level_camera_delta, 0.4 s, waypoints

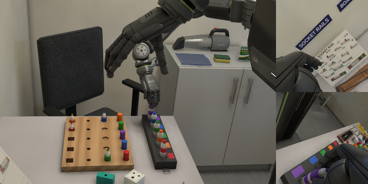R 100 619 1190, 0 100 1, 45 0 -89, 15, tips 12 25 104, 20 51 105, 5 52 105, -9 34 50, -18 34 45. L 17 233 578, 0 100 0, 99 0 13, 81, tips 13 10 103, 18 -89 104, 3 -90 105, -11 -90 102, -24 -88 86. Base. Camera 720, 3 43 90, 100 -7 0

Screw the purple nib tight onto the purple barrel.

R501501500500605501485t501503500i500498500m500499500r500500502l500499502 L500500500 B500500500
